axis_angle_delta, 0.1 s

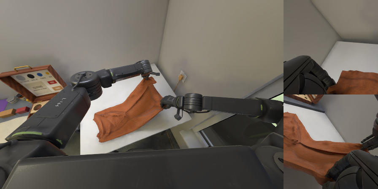R 372 -158 1045, 0 0 -100, 75 66 0, 1, tips 13 37 105, 18 50 106, 3 51 105, -11 45 102, -23 46 92. L 624 -72 1044, 0 0 -100, -99 14 0, 1, tips 12 -26 105, 17 -41 105, 2 -39 106, -11 -38 102, -24 -40 92. Base. Head -3 56. Camera 126 -8 1570, 55 -3 -83, -5 -100 0

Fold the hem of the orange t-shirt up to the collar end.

right position: 0.0 -0.2 0.0; rotation: 0.91 0.40 0.08 0.1; gripper: 0.0; thumb: 0.1 1.5 -0.6; index: -0.1 -1.1 -0.4; middle: 0.0 -0.2 -0.1; ring: 0.0 0.0 0.0; little: 0.0 0.0 0.0
left position: 0.1 -0.2 0.0; rotation: 0.96 -0.10 0.26 0.1; gripper: 0.0; thumb: 0.2 -1.8 -0.6; index: 0.0 0.9 -0.4; middle: 0.2 0.5 -0.3; ring: 0.0 -0.1 0.0; little: 0.0 0.0 0.0
base: -1.3 2.1 2.1
